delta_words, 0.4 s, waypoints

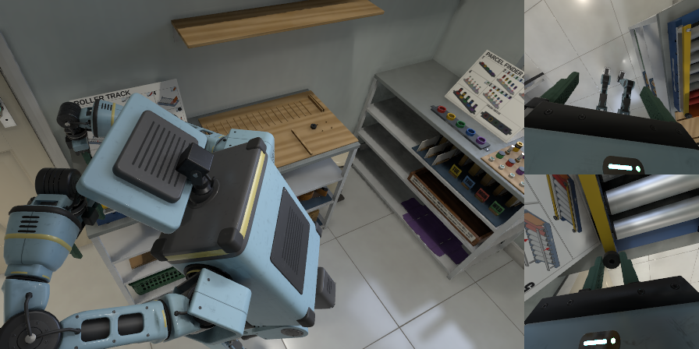R -597 998 916, 0 100 0, 40 0 -92, 29. L -398 815 478, 0 100 0, 18 0 98, 110. Base. Camera 1880, 5 75 66, 100 -7 0

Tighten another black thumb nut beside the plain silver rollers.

R away 3 ccw 41 open 15 L right 0 B500500500
